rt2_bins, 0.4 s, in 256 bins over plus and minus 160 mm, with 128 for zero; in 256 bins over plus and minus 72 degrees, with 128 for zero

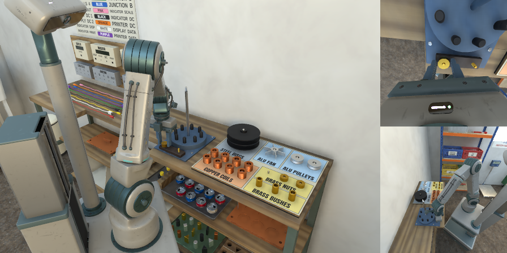R 233 356 40, 0 -1 -100, 72 -70 1, 36. Base. Camera 78 -622 668, 23 84 -49, 96 -29 -4

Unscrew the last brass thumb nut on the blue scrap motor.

0 127 128 128 128 127 98 162 128 128 128
